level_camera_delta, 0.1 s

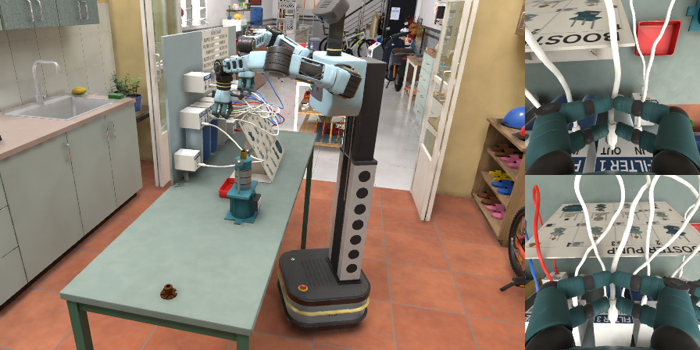R -64 390 1818, 0 100 0, -19 0 -98, 0, tips 19 -6 108, 19 6 107, -19 11 107, -19 -11 107. L -157 461 1639, -5 100 1, -24 0 -97, 0, tips 19 7 107, 19 -7 107, -19 -11 107, -19 10 107. Base. Camera 722, 1 40 92, 100 -3 0

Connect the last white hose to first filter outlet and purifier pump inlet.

R501500500500500500500t499511489i500484483m500482484r500519483 L493526502500500501500t500489490i500517483m500518484r500482484 B500500500
